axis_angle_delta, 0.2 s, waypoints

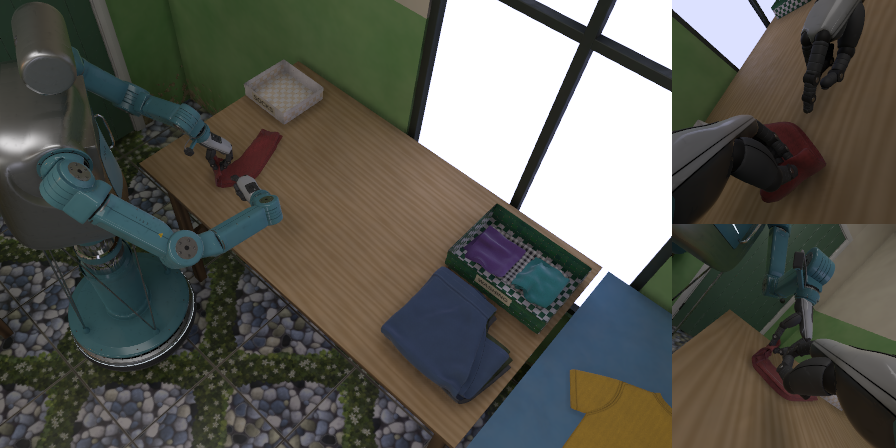R 482 -103 59, -5 43 -90, -10 89 44, 0, tips 33 78 94, 29 110 122, 6 40 64. L 432 32 65, -20 1 -98, -98 7 20, 3, tips 17 -40 123, 20 -58 125, 4 -58 125. Base. Camera 304 -1265 1538, 22 53 -82, 94 -35 3

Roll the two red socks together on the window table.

right position: 0.0 0.0 0.0; thumb: 0.0 0.0 0.0; index: 0.0 0.0 0.0; middle: 0.0 0.0 0.0
left position: 1.0 -0.1 -0.2; rotation: 0.12 0.99 -0.01 4.4; gripper: 0.0; thumb: 0.1 -1.6 -0.7; index: 0.0 1.2 -0.5; middle: 0.1 0.4 -0.2
base: 0.0 0.0 0.0
